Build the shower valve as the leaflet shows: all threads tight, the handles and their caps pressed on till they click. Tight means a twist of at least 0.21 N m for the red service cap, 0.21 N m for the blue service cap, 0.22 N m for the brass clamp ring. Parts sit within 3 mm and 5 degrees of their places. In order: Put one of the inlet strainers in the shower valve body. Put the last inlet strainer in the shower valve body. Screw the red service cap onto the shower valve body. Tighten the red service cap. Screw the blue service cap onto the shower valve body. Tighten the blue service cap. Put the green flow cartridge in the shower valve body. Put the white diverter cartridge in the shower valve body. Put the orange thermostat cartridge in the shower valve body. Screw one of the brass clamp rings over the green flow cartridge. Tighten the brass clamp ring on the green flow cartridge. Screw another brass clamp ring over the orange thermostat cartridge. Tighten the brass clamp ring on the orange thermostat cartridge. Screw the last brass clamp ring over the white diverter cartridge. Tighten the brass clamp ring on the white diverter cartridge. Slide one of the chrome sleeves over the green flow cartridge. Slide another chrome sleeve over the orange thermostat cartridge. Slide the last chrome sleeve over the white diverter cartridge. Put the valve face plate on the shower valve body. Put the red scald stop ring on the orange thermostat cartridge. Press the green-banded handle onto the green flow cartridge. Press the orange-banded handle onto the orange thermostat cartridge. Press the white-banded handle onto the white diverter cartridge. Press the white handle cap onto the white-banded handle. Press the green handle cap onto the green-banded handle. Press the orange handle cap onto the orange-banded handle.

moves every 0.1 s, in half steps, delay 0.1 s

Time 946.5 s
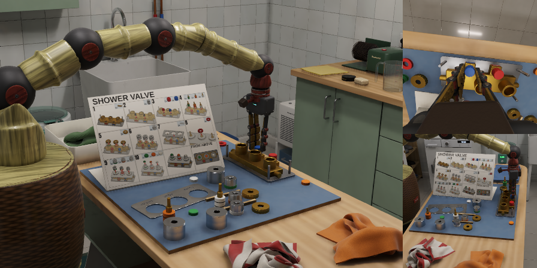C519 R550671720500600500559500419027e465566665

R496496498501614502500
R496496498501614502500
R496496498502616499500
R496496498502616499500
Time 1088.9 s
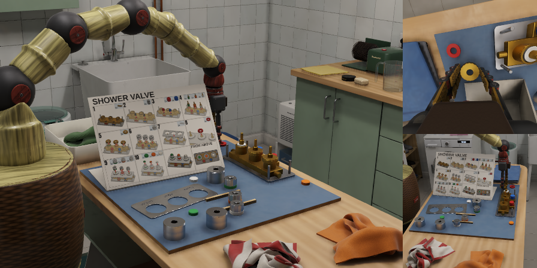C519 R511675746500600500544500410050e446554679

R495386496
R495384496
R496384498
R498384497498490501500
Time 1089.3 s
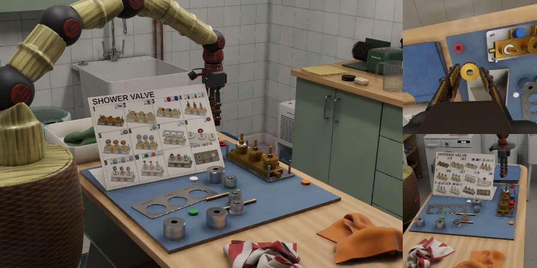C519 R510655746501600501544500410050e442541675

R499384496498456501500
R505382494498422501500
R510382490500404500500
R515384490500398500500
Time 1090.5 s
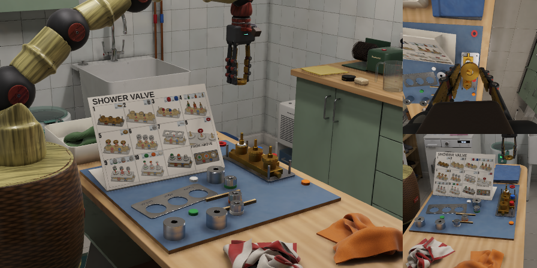C519 R534616731499600500573501569050e450536666

R504598461499398498500
R501604473499400498500
R500606483499404498500
R501598487502410499500
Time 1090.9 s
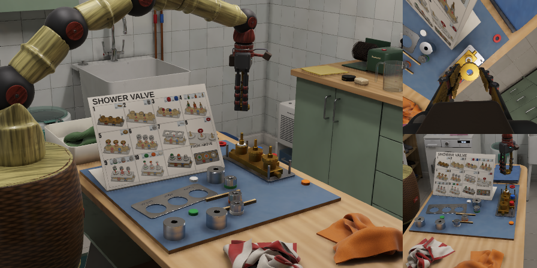C519 R535637724500600500508500600050e452538663

R499576491502432499500
R497552492502456499500
R497522495500480500500
R497506495500494500500
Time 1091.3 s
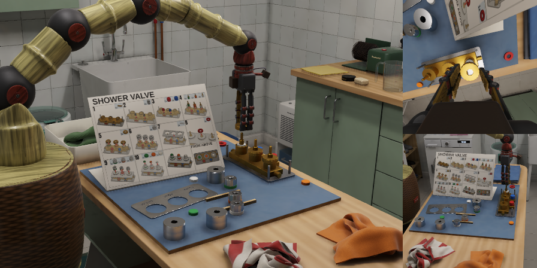C519 R535652723500600500465500594050e455544664

hold
hold
R498512497
R498530497
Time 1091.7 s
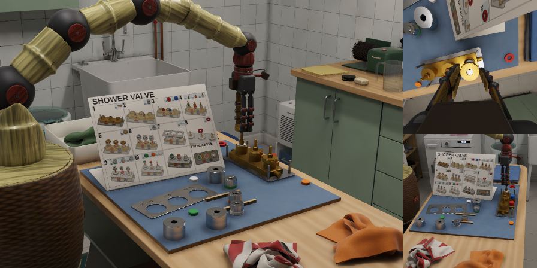C519 R535653723500600500464500593050e455544664

R495542496
R498538497
R498524497
R498510497
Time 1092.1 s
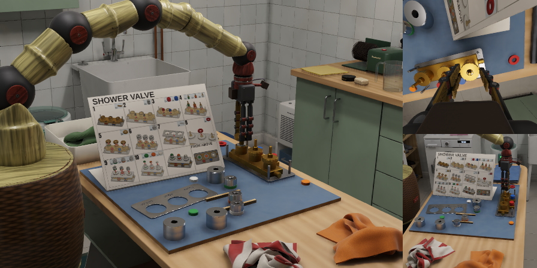C519 R535662723500600500464500593050e456548665

hold
hold
hold
hold
R501498497
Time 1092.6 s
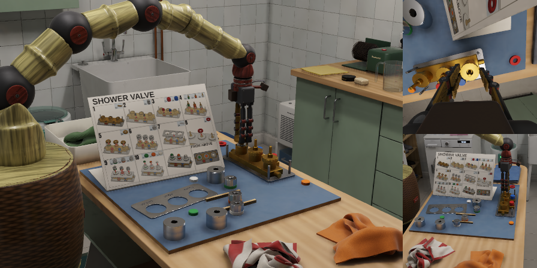C519 R535663723500600500464500593050e456549665

R501500497
R498502497
R498504497
R498504497
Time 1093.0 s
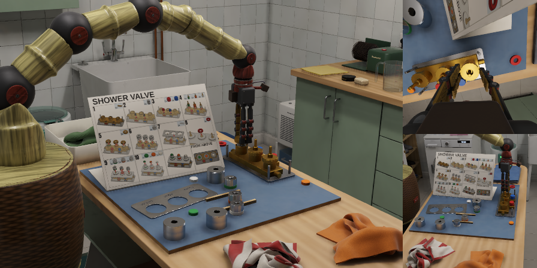C519 R535664723500600500464500593050e457550665

R498504497
R498504497
R498504497
R498504497
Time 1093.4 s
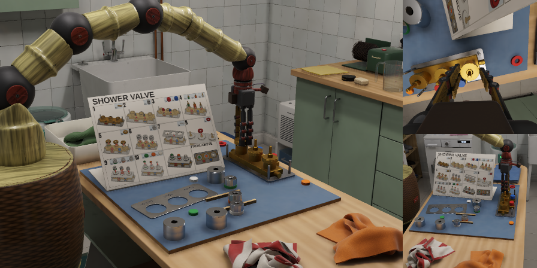C519 R535666723500600500464500593050e457551665

R498504497
R498504497
R499504498
R499504498
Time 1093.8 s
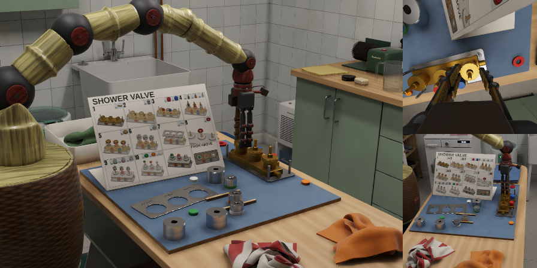C519 R535667723500600500464500593050e457552666

hold
R499496498
hold
hold
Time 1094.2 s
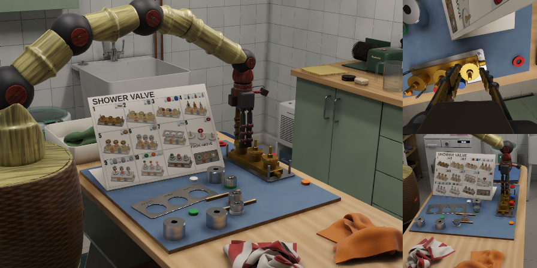C519 R535667723500600500464500593050e457552666

hold
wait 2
R499496498500546500500
R499496498502590499500
R499496498502612499500
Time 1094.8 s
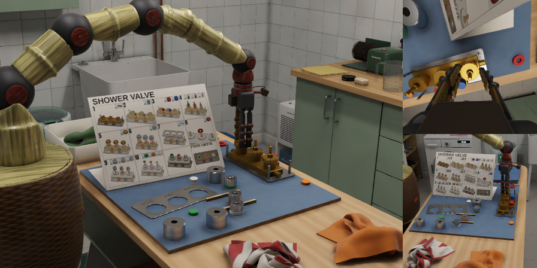C519 R535667723500600500467500594050e457552666

R499496498502614499500
R499496498502614499500
R499496498502614499500
R499496498503612501500
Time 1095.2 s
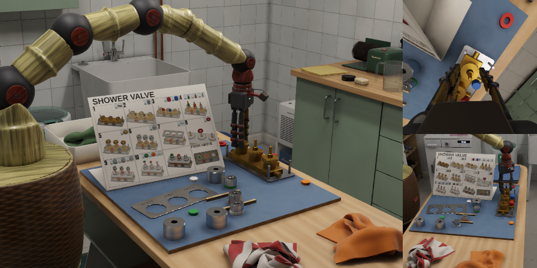C519 R535667723500600500554500584050e457552666

R499496498503612501500
R499496498502614499500
R499496498502614499500
R499496498502612499500
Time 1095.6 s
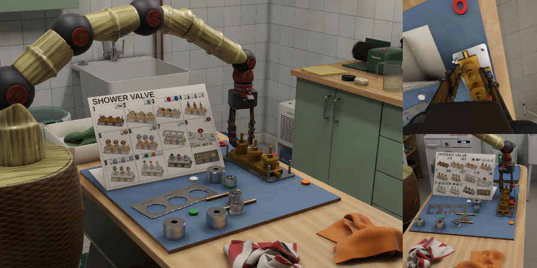C519 R535667723500600499598500518050e457552666

R499496498502612499500
R498496497502612499500
R498496497503614498500
R498496497502614499500
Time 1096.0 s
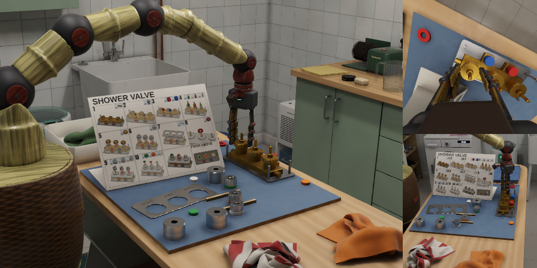C519 R535667723499600500580500440050e457553666

R499496498502612499500
R497496499500612500500
R497496499500614500500
R497496499502614499500
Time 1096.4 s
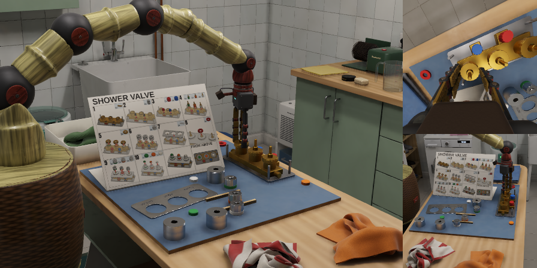C519 R535667723500600500511500401050e457552666

R499496498502612499500
R499496498502612499500
R499496498503612501500
R497496499503612501500
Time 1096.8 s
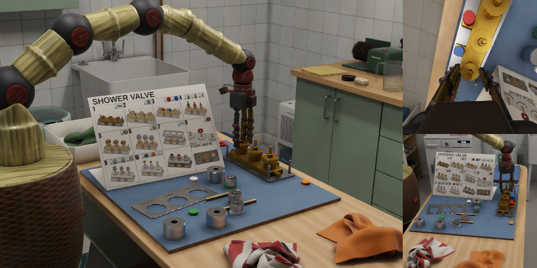C519 R535667722500600499434500425050e457552666

R497496499502614499500
R497496499502614499500
R499496498502612499500
R499496498502612499500
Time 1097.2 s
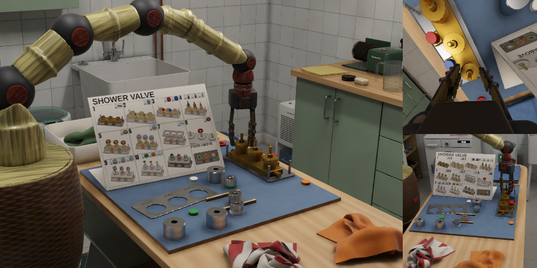C519 R535668722500600499400500497050e457552666

R499496498502606499500
R499496498502568499500
hold
R499496498501504497500
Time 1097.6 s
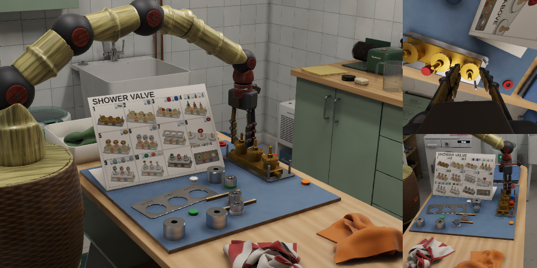C519 R535668722499600500421500562050e457552666

hold
hold
R499498498500502500510
R499498498500504500508
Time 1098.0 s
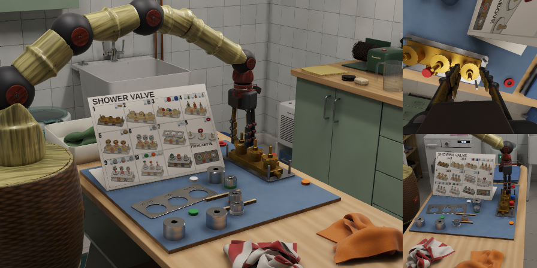C519 R535668722500600500423500563050e457552666

R499498498500506500500
R499498498500498500500
R498496497502458499500
R497494495502412499500
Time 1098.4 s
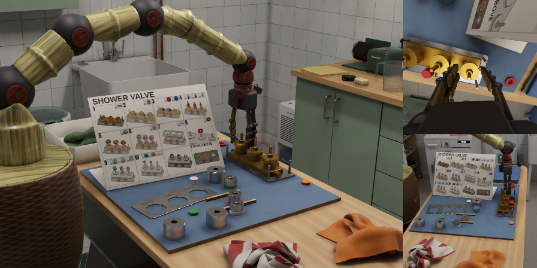C519 R535668723500600500424500565061e457553666

R497494495499390498500
R499494496499386498500
R499496498500384500500
R501498497498384501500
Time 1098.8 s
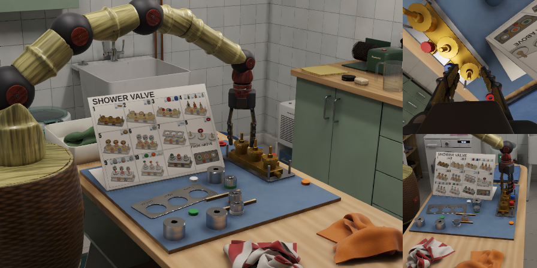C519 R535668723501600500400501499059e457552666

R499498496498386501500
R498496497500386500500
R498494497500386500500
R498494497500386500500
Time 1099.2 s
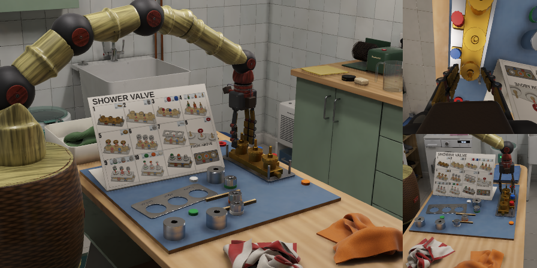C519 R535668723500600500434500425059e457552666

R498496497500386500500
R498498497500384500500
R498496497499384498500
R498496497499386498500
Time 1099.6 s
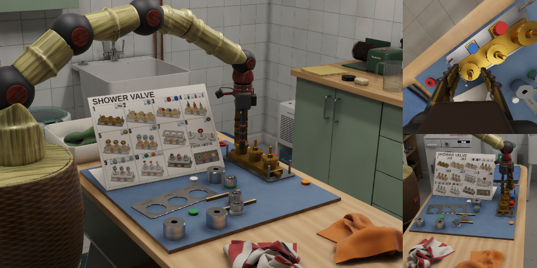C519 R535668723500600500512500401059e457552666

R498496497500386500500
R499496496500386500500
R501496497500386500500
R499496498500386500500
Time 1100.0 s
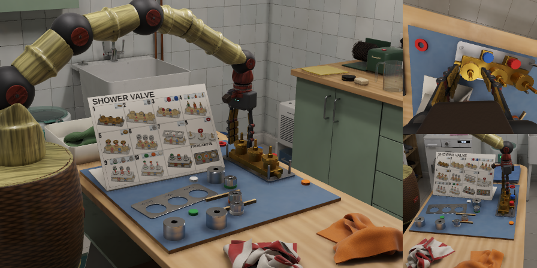C519 R535668723500600500581500442059e457552666

R498496497499384498500
R498496497499384498500
R498496497500386500500
R498496497500394500482
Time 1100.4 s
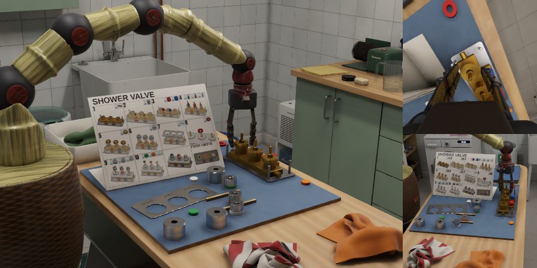C519 R535668723500600500598500522059e457552666

R499496496500430500500
R498496497500468500500
R498496497500488500500
R498496497500500500500
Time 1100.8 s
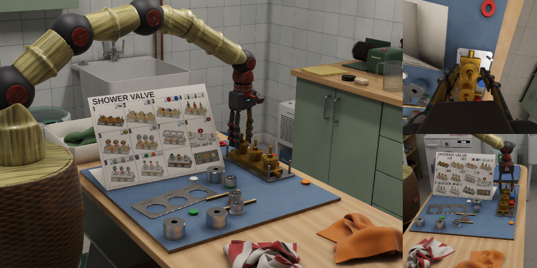C519 R535668723500600500573500568053e457552666

R499496498500544500500
R499496498500588500500
R499496498502610499500
R498496497502614499500
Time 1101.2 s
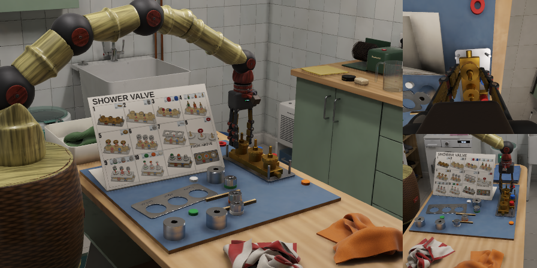C519 R535668723500600500589500545050e457552666

R498496497502616499500
R498496497502616499500
R498496497502614499500
R498496497502614499500
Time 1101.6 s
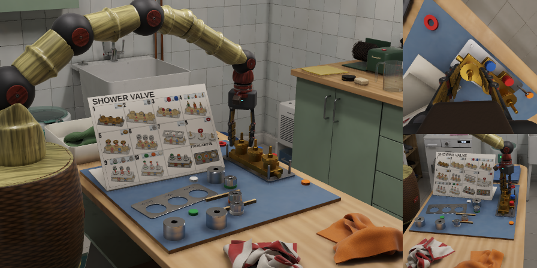C519 R535668723500600500593500463050e457552666

R498496497502616499500
R498496497502616499500
R497496499502614499500
R497496499500614500500
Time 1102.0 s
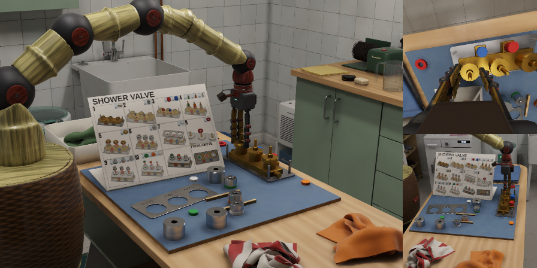C519 R535668723500600500535500406050e457552666

R497496499503614501500
R497496499503616501500
R497496499503616501500
R497496499502614499500
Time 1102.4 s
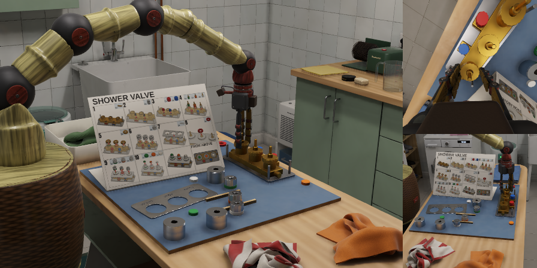C519 R535668722500600499454499411050e457552666

R497496499502614499500
R497496499502614499500
R499496498503616498500
R499496498503616498500
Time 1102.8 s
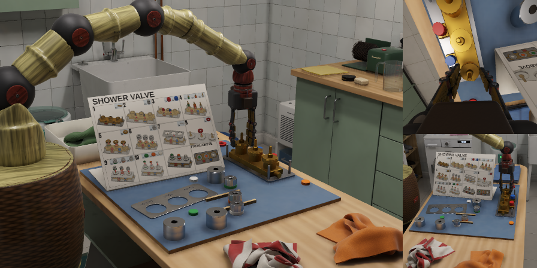C519 R535668722500600499403499475050e457553666

R499496498503614498500
R499496498502606499500
R499496498502568499500
R499496498500526500500
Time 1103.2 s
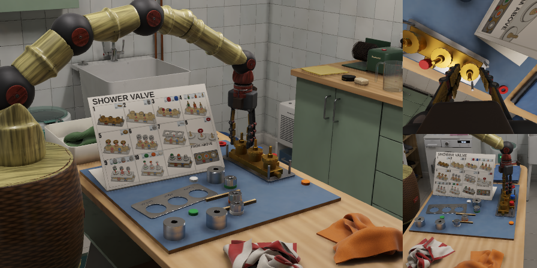C519 R535668722500600500415500553050e457552666

hold
hold
R499496498502504499510
R499496498502506499508
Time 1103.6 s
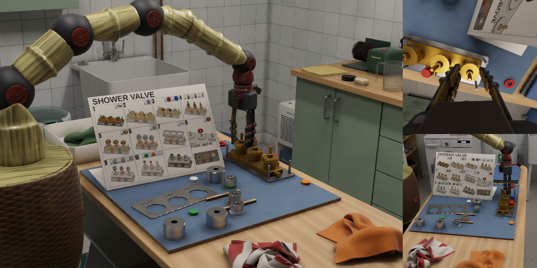C519 R535668722500600500422500563050e457553666

R499496498502506499500
R499496498500498500500
R499496498500458500500
R499496498500412500500
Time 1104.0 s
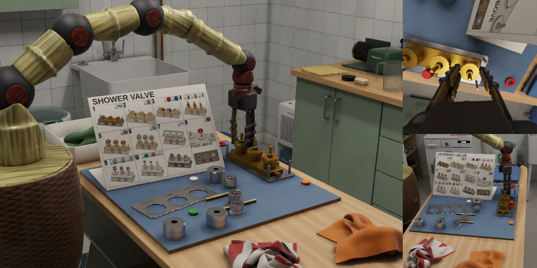C519 R535668723500600500424500565052e457552666

R498496497500390500500
R497494495500386500500
R497496495500386500500
R499496496500384500500
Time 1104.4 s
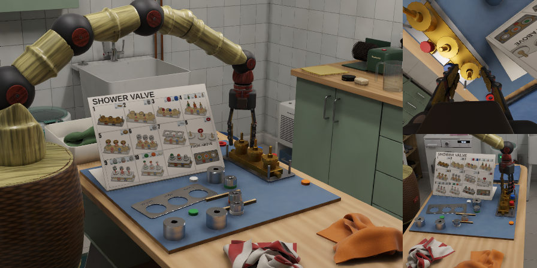C519 R535668723500600500400500499058e457552666

R501496497500384500500
R501496497500386500500
R498496497500386500500
R498496497500386500500
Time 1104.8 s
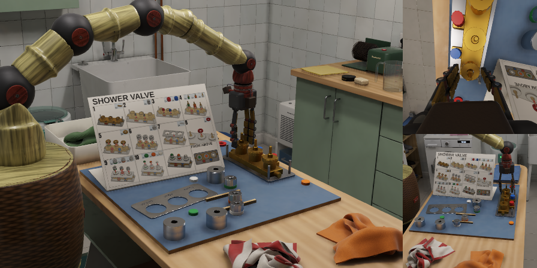C519 R535668723500600500434500425058e457552666

R498496497500386500500
R498496497500386500500
R498496497499384498500
R498496497499384498500
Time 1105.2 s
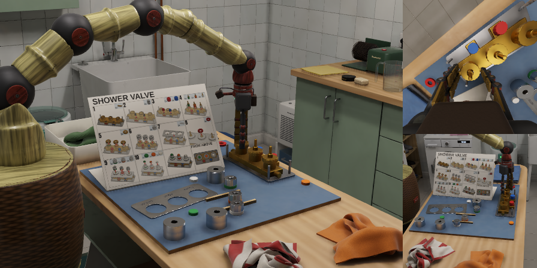C519 R535668723500600500511500401058e457552666

R498496497500386500500
R499496496500386500500
R501496497500386500500
R499496498500386500500
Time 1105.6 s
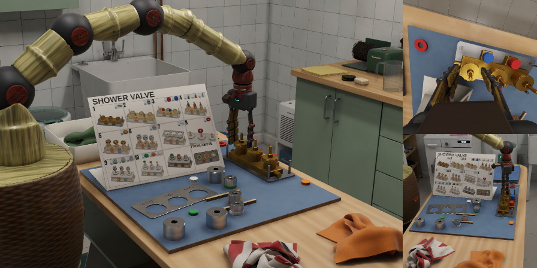C519 R535668723500600500581500442058e457552666

R498496497500386500500
R498496497499384498500
R498496497499384498500
R498496497500392500482
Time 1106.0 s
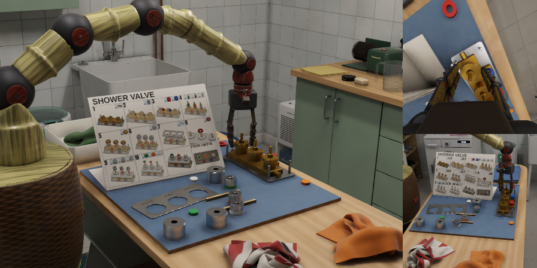C519 R535668723500600500598500522058e457552666

R499496496500430500500
R499496496500470500500
R498496497500490500500
R499496498500500500500
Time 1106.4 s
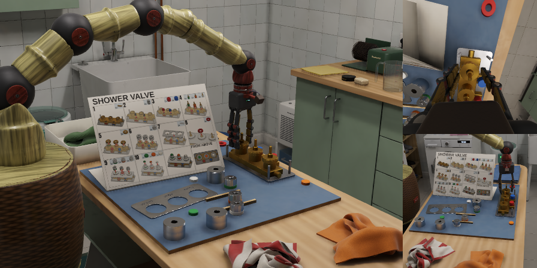C519 R535668723500600500573500568058e457552666

R499496498500542500500
R499496498502588499500
R499496498502612499500
R499496498502616499500
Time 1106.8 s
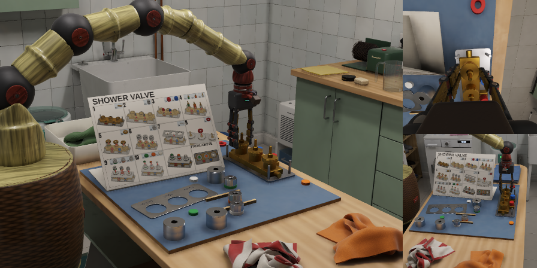C519 R535668723500600500589500545051e457552666

R499496498502614499500
R499496498502614499500
R499496498502614499500
R499496498502616499500
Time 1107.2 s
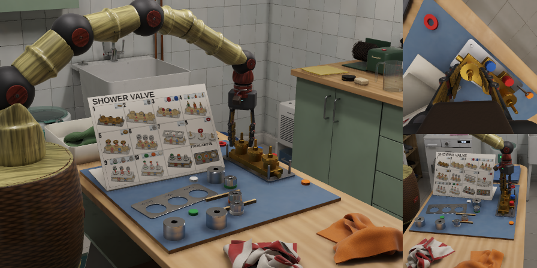C519 R535668723500600500593500464050e457553666

R499496498502616499500
R499496498502614499500
R499496498502614499500
R499496498502614499500
